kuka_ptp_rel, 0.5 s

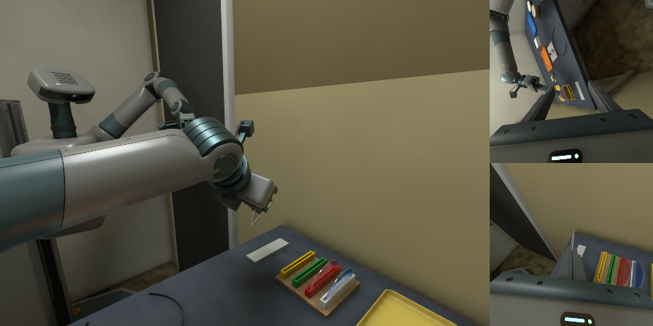R joints 58 108 -47 113 -48 55 -22, 476 -509 140, 59 49 -65, 48 -85 -21, 0. L joints 135 7 -111 111 -19 15 -129, 405 -259 201, -9 -79 -61, 13 59 -79, 85. Torso joints 469. Camera 225 -921 359, 46 86 -23, 88 -47 -1

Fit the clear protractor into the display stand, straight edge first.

R: PTP_REL {A1 -13.13, A2 -4.50, A3 11.75, A4 -5.69, A5 -20.26, A6 7.32, A7 13.42}
R: GRIP(0.0)
L: PTP_REL {A1 0.15, A2 0.35, A3 0.07, A4 0.27, A5 -0.14, A6 0.12, A7 0.17}
